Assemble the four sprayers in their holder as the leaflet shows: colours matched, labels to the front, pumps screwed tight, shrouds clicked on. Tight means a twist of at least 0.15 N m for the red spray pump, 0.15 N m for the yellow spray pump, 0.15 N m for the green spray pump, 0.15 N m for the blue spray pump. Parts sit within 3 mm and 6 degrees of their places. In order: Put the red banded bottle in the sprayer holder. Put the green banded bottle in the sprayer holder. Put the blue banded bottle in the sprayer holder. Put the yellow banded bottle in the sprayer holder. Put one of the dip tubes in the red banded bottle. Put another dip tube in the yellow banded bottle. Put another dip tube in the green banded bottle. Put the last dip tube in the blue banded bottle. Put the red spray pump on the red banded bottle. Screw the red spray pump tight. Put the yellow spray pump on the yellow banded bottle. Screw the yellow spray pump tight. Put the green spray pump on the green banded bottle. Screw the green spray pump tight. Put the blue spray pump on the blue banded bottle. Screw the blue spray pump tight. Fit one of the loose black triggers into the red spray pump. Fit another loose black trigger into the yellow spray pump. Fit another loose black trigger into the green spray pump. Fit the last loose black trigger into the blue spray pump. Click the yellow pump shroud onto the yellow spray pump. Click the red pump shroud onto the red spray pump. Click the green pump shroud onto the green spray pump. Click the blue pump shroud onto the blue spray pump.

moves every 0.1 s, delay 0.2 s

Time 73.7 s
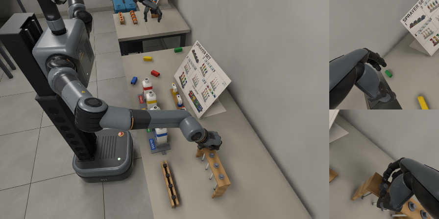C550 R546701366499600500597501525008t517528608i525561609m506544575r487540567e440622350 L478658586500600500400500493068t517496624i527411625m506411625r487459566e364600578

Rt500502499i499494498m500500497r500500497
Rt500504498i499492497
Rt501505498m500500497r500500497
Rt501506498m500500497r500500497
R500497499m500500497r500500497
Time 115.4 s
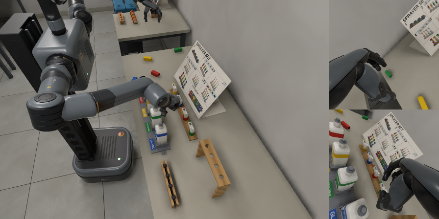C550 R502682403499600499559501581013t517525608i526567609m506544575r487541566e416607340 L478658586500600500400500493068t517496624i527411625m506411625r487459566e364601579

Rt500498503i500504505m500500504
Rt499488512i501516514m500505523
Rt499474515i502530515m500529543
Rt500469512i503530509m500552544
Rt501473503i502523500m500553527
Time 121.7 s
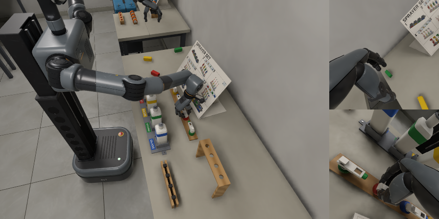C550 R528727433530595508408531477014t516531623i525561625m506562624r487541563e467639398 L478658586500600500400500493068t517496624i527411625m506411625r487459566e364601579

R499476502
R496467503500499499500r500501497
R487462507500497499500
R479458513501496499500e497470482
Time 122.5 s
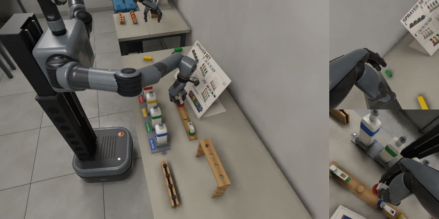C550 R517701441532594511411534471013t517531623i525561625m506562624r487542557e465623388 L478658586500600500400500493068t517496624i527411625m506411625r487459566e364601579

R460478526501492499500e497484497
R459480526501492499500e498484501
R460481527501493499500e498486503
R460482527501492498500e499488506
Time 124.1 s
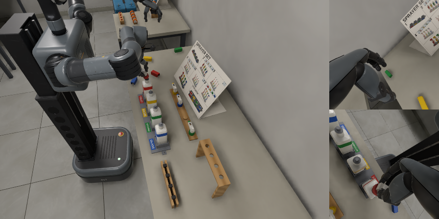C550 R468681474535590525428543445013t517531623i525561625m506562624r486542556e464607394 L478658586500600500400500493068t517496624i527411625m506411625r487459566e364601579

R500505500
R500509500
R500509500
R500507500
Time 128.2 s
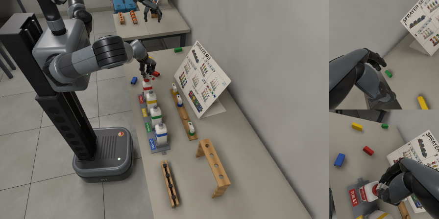C550 R471688477486598486566520572013t517531623i525560625m506561624r486543556e456591387 L478658586500600500400500493068t517496624i527411625m506411625r487459566e364601579

R501501499499509499500
hold
hold
R499501500
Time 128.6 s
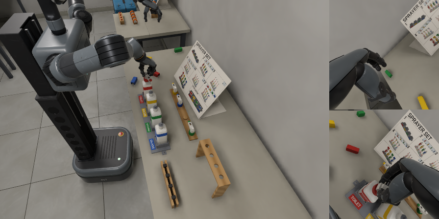C550 R471688478482598491585520549013t517531623i525560625m506561624r486543556e457591390 L478658586500600500400500493068t517496624i527411625m506411625r487459566e364601579

Rt502518494i499488496m500491496
Rt501505499i500497499m500497499
R500499500t500499500i500501500m500501500
R500494499t500499500i500501500m500501500
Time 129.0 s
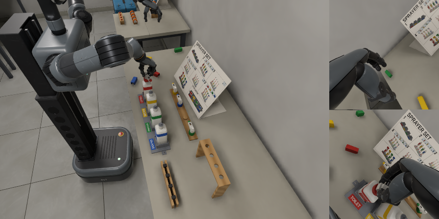C550 R471688478483598491585520549013t517531623i525560625m506561624r486543556e457591390 L478658586500600500400500493068t517496624i527411625m506411625r487459566e364601579

R500488499500498501500t500499500i500502500m500502500
R499483500500491501500t500498500i500502500m500502500
R499483501499481500500t500494500i501508500m500506500r500499502
R499490500499467500500t500491500i501511499m500509500r500498506e493495491
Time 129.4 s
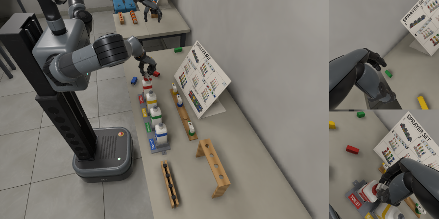C550 R471685477482598490583521551018t517528623i525563625m506563625r486543556e456590389 L478658586500600500400500493068t517496624i527411625m506411625r487459566e364601579

R500496500499457501500t500494500i501509499r500497506e496499492
R500499500500455501500r500498507e500504495
R499500500500456500500i500501500r500499505
R499500500499455500500e514532490
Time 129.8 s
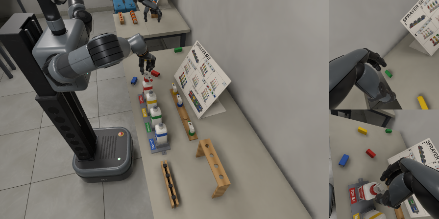C550 R470681477489598481546521586035t517521623i526573624m506572625r487541562e453588385 L478658586500600500400500493068t517496624i527411625m506411625r487459566e364601579

R498500499499453500500e519545491
R499501498499451500500r500500501
R499501498499449500500
R498500499499448500500
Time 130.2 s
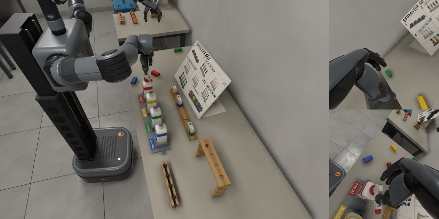C550 R470681477504598479480521596036t517521623i526573624m506573625r487540566e458600382 L478658586500600500400500493068t517496624i527411625m506411625r487459566e364601579

R498500499499449499500e511516521
R499500498499449499500
R500500498499448499500e508509524
R500501498499448499500
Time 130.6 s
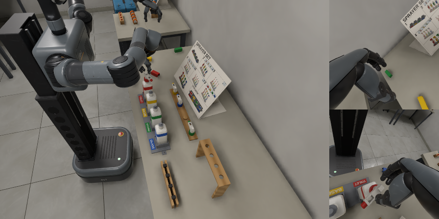C550 R470681477519598489418522553036t517521623i526573624m506573625r487540567e463610387 L478658586500600500400500493068t517496624i527411625m506411625r487459566e364601579

R500500498498449498500
R500500498499450498500e503500521
R501500498499452498500e501494519
R501500498499465498500
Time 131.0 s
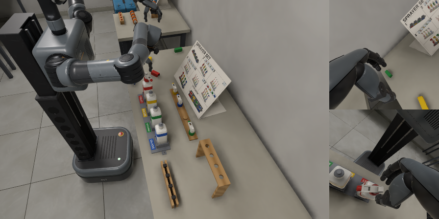C550 R470681477523597506405523480036t517521623i526573624m506573625r487540567e466614397 L478658586500600500400500493068t517496624i527411625m506411625r487459566e364601579

R500500499499484499500
hold
hold
hold
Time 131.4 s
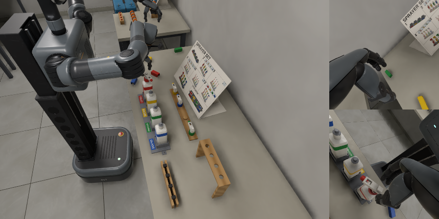C550 R470681476519597515422524443036t517521623i526573624m506573625r487540567e466613402 L478658586500600500400500493068t517496624i527411625m506411625r487459566e364601579

R501507499500502500500t500504500i500496500m500495500
R502514498500504500500
R502516499t500504500i500496500m500495500e501505501
R501515500t500503500i500496500m500495500e501504503
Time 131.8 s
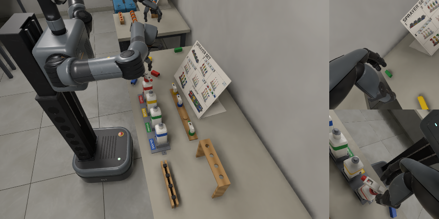C550 R471683476520597514420524445032t517522623i526571625m506570625r487540567e467614402 L478658586500600500400500493068t517496624i527411625m506411625r487459566e364601579

R500509500t500503500i500496500m500495500
Rt500503500i500496500m500495500
Rt500503500i500496500m500495500
Rt500503500i500496500m500495500
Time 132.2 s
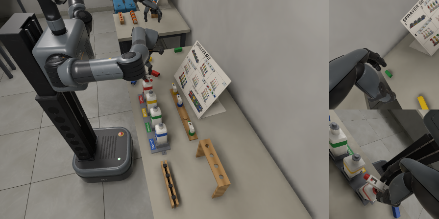C550 R471688476520597514420524446023t517526623i525566625m506564625r487540567e467616403 L478658586500600500400500493068t517496624i527411625m506411625r487459566e364601579

Rt500503500i500495500m500494500
R500500500500502500500t500499500i500495500m500500499
R500500500500510500500i500495500
R499500500500520500500t500502500i500499500m500498499
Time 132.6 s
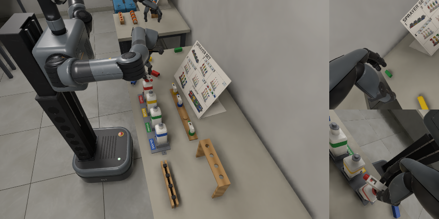C550 R471688476520597514419524446017t517527624i525562625m506560626r487540567e467616402 L478658586500600500400500493068t517496624i527411625m506411625r487459566e364601579

R499500501500532500500t501514497i500496498m500492498r500500499e499498492
R499500502500541500500t502525492i499492496m500487495r500500497
R500500502501547500500t504532488i499487495m500484493e497495483
R500500502501549500500t503530488r500500497
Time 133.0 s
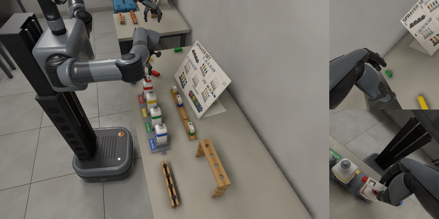C550 R471688476524597505405524480015t517528624i525559624m506560625r487540566e467616400 L478658586500600500400500493068t517496624i527411625m506411625r487459566e364601579

R500500502500549500500t503529489m500484492r500500497e494490479
R500500502500549500500i499487495r500500497
R501500502501549499500r500500497e492485482
R502500501501549499500
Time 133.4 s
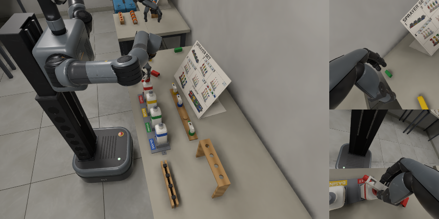C550 R470688477520597487417524550013t517529623i525559624m506560625r487540562e465613392 L478658586500600500400500493068t517496624i527411625m506411625r487459566e364601579

R502500501500548499500r500501497e490478488
R502500501500548499500
R502500500500548499500
R502500499500547500500r500501498e491479499
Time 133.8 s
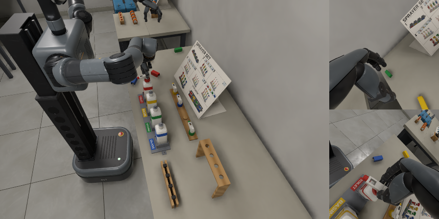C550 R471688477506597476473525593013t517529623i525559624m506560625r487541559e461605386 L478658586500600500400500493068t517496624i527411625m506411625r487459566e364601579

R502500499501547500500
R502500499500547499500
R502500499500544499500
R501500499500540499500
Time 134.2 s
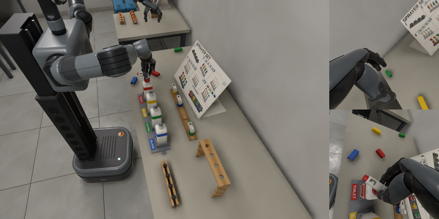C550 R471688477488597478542525587013t517529623i525559624m506560625r487542557e458597385 L478658586500600500400500493068t517496624i527411625m506411625r487459566e364601579

R501500499500531500500e502498508
R500500499500520500500
R500500499499511500500
hold
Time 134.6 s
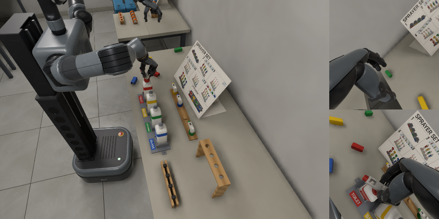C550 R471688477479597487581525554013t517529623i525559624m506560625r487542557e458597387 L478658586500600500400500493068t517496624i527411625m506411625r487459566e364601579

hold
Rt503525491i499490496m500486493r500501500
R499498500t501511497i500496498m500494497
R499493500t500499500i500501500m500501500r500499500
R500488500500498500500t500499500i500501500r500499500
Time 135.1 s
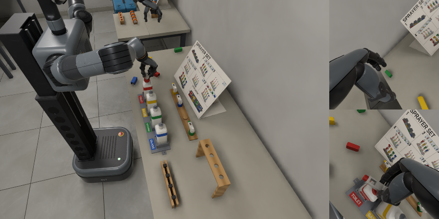C550 R471688477478597488584525548013t517529623i525559624m506560625r487542556e459596388 L478658586500600500400500493068t517496624i527411625m506411625r487459566e364601579

R500485500500490500500t500498500i500501500m500501500
R499485500500480500500t500499500i500502500m500502500
R498490500500466500500t500496500i500505500m500505500r500500501
R498496500499455500500t500491499i501512500m500512499r500499505e498501493
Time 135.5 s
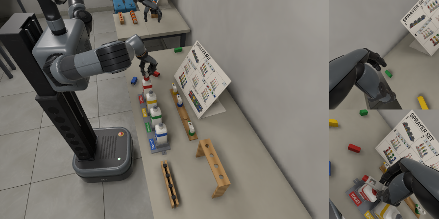C550 R471684477479597487580525554018t517527624i525561624m506561625r487542557e457594386 L478658586500600500400500493068t517496624i527411625m506411625r487459566e364601579

R499500500499451500500t500494500m500510500r500499507e501504497
R499500500500450500500r500499507
R498500499500450501500m500502500r500500505
R498500499500450500500r500500503
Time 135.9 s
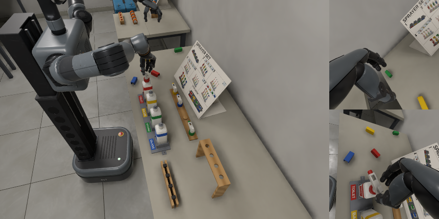C550 R471681477491597477534525591034t517520623i526571624m506571624r487541561e456595383 L478658586500600500400500493068t517496624i527411625m506411625r487459566e364601579

R498500499500449500500r500500502
R498500499499449500500e512522513
R499500499499450500500
R499500498499450500500e509513519
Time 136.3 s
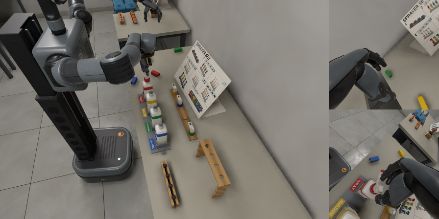C550 R471681477510597478461524589037t517520624i526573624m506573624r487540566e460604384 L478658586500600500400500493068t517496624i527411625m506411625r487459566e364601579

R499501498499450500500
R499501498499450500500
R500500497499450500500e506508522
R500500497499450499500
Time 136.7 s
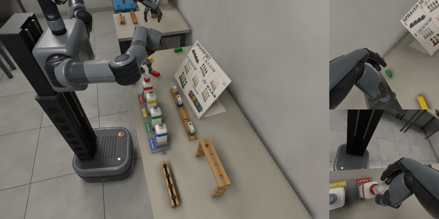C550 R471681476523597491410524537037t517520624i526573624m506573624r487540566e464611391 L478658586500600500400500493068t517496624i527411625m506411625r487459566e364601579

R500501498499452499500e503503518
R501501499499457499500
R501500499499474499500
hold
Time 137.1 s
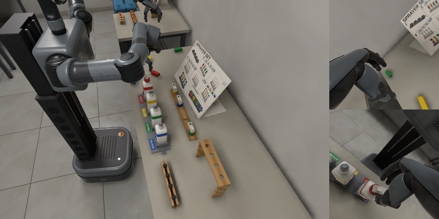C550 R471682476522597510409524465037t517520624i526573624m506573624r487540566e466614399 L478658586500600500400500493068t517496624i527411625m506411625r487459566e364601579

hold
R501506499t500503500i500499500m500497500
R501513499500501500500t500505500i500496500m500495500
R501516500t500505500e501505502
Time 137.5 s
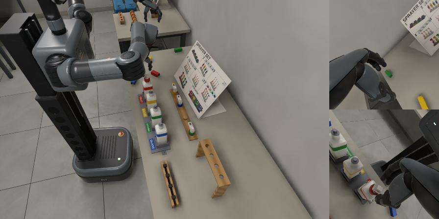C550 R471682476520597514420525446037t517520624i526573624m506573624r487540566e467615402 L478658586500600500400500493068t517496624i527411625m506411625r487459566e364601579

R500514500t500504500i500496500m500495500
R500508499t500504500i500497500m500495500
Rt500504500i500497500m500495500
Rt500504500i500497500m500495500
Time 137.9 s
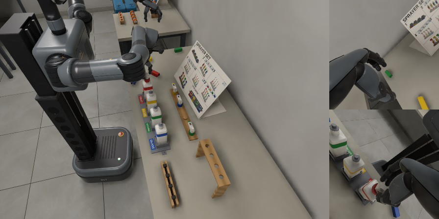C550 R471688476520597514419524446027t517525624i526570624m506568624r487540566e467617402 L478658586500600500400500493068t517496624i527411625m506411625r487459566e364601579

Rt500504500i500497500m500495500
R500500500t500504500i500497500m500495500
R500500500500502500500t500499500i500497501m500501500
R500500500500510500500i500497501m500501500
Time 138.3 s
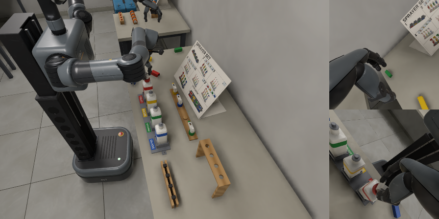C550 R471688476520597514419525446019t517529624i525566624m506562625r487540566e467617402 L478658586500600500400500493068t517496624i527411625m506411625r487459566e364601579

R500500501500520500500i500496500
R499500501500532500500i499493500e499498492
R499501502500541500500i499493500
R499500502500546500500i499494500e497495484
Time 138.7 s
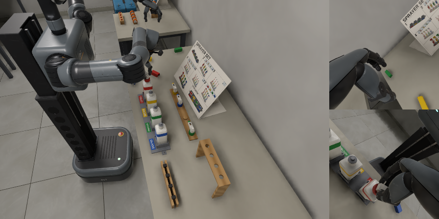C550 R471688476522597510412525460019t517527624i525562625m506563625r487540566e467618401 L478658586500600500400500493068t517496624i527411625m506411625r487459566e364601579

R499500502501548500500t501509498i500497498m500496498
R501500502501549500500t502521494i500493496m500491496r500500498e495493480
R501500502501549500500t504531489i499488494m500486493r500500497
R501500502501549500500t504531488i499486494m500485493e492485481
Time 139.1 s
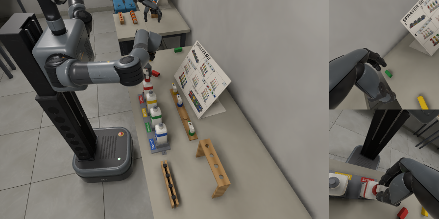C550 R471688476524597493406525524018t516526624i524557625m506563625r487540566e466615394 L478658586500600500400500493068t517496624i527411625m506411625r487459566e364601579

R501500501500549499500t504529489i499485494r500500497
R502500501500549499500r500500497
R502500501501549499500m500486494e490478490
R502500500501549499500r500500497
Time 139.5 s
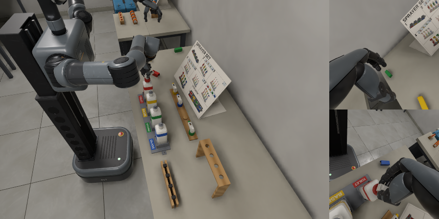C550 R471689477513597478449525582014t516530623i525558624m506562624r487540563e463609386 L478658586500600500400500493068t517496624i527411625m506411625r487459566e364601579

R502500499500548499500
R502500499500548500500
R502500499500548499500r500501498
R502500499500545499500
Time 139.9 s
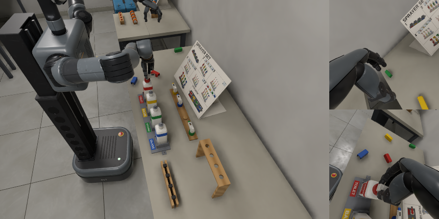C550 R471689477494597475518525595014t516530623i525558624m506562624r487540560e459601384 L478658586500600500400500493068t517496624i527411625m506411625r487459566e364601579

R502500499500540499500e502498508
R501500499500529500500r500501499
R500500500500518500500
R500500500500509500500
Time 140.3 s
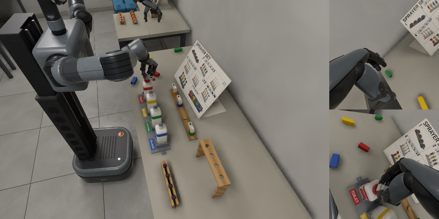C550 R471689477480597484574525562014t516530623i525558624m506562624r487541558e459600385 L478658586500600500400500493068t517496624i527411625m506411625r487459566e364601579

hold
hold
R500499499499500500500t503522493i499488496m500489496r500501499
R499498500t501508498i500496499m500496499r500500499
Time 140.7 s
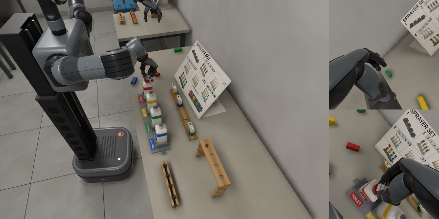C550 R472689477478597488584525549014t516530623i525558624m506562624r487542557e460601386 L478658586500600500400500493068t517496624i527411625m506411625r487459566e364601579

R499493500t500499500i500501500m500501500r500499500
R500488500500498500500t500499500i500501500r500499501
R500485500500491500500t500499500i500502500m500502500
R499484500500481500500t500498500i500502500m500502500
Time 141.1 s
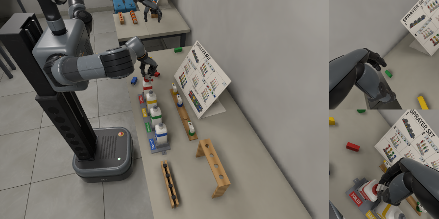C550 R471687477478597487584525549017t516528624i525560625m506563625r487542557e459600386 L478658586500600500400500493068t517496624i527411625m506411625r487459566e364601579

R498490500500467500500t500495500i501507500m500505500r500500501e494495491
R498497500499455501500t500492500i501512500m500509500r500499505
R499500500499451501500t501494500r500498506
R498500500500450500500r500499506
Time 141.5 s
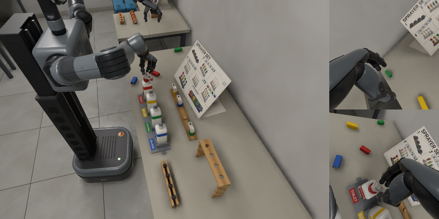C550 R471682477485597480559525577025t516524624i525564625m506567625r487542558e457597383 L478658586500600500400500493068t517496624i527411625m506411625r487459566e364601579

R498499500500449500500r500500505
R498500499500449500500
R498500499500449500500t500501500r500500502e510518509
R498500499500449500500t500501500
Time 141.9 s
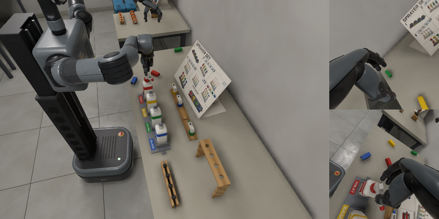C550 R471682477503597475489525596037t517520624i526573625m506573625r487540565e459602382 L478658586500600500400500493068t517496624i527411625m506411625r487459566e364601579

R499500499499450500500
R499501498499450500500e510515521
R499500498499449500500
R499500498499449500500e507509523
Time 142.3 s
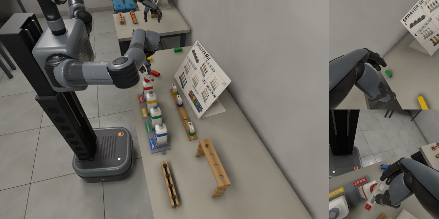C550 R471682476519597485425525561036t517521624i526573625m506573625r487540566e463610387 L478658586500600500400500493068t517496624i527411625m506411625r487459566e364601579

R499500498499450500500
R500500498499450499500e504504521
R501501498499452499500
R501500498499457499500
